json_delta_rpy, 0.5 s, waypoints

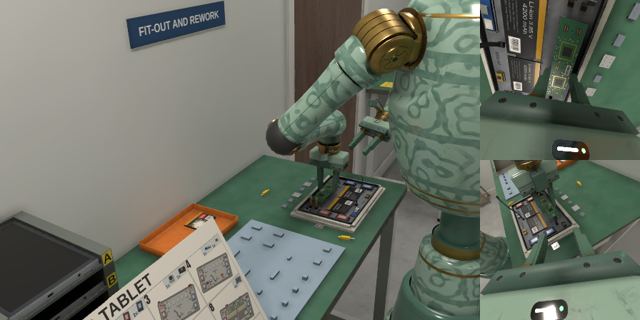R 454 28 105, -27 82 -51, 95 31 0, 50. L 363 185 38, 1 0 -100, 76 65 1, 37. Base. Camera -778 769 717, 88 -23 -41, -28 -96 -5

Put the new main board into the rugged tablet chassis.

{"right": {"position": {"x": -0.4, "y": -0.2, "z": -0.4}, "rotation": {"roll": 0.1, "pitch": -0.1, "yaw": 0.2}}, "left": {"position": {"x": -0.2, "y": 1.0, "z": -10.1}, "grip": 0.28}, "base": {"forward": 0.2, "left": 0.0, "turn_left": 0.0}}
